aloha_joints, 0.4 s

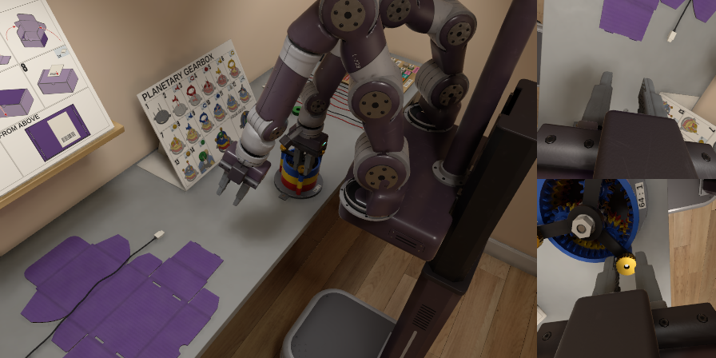R joints -43 13 47 99 -1 22 135, 298 37 113, 1 0 -100, -100 2 -1, 22. L joints 24 17 -2 148 -133 1 -151, 337 316 203, 28 14 -95, 94 14 30, 34. Torso joints 795. Base. Camera -110 933 948, 37 -64 -67, -83 -55 7
[0.413, 0.295, -0.037, 2.582, -2.321, 0.024, -2.642, 0.36, -0.758, 0.222, 0.812, 1.719, -0.011, 0.378, 2.361, 0.24, 0.795, 0.000, 0.000, 0.000]

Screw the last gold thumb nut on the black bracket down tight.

[0.411, 0.297, -0.041, 2.585, -2.318, 0.025, -2.642, 0.36, -0.753, 0.220, 0.813, 1.722, -0.017, 0.380, 2.888, 0.15, 0.795, 0.000, 0.000, 0.000]
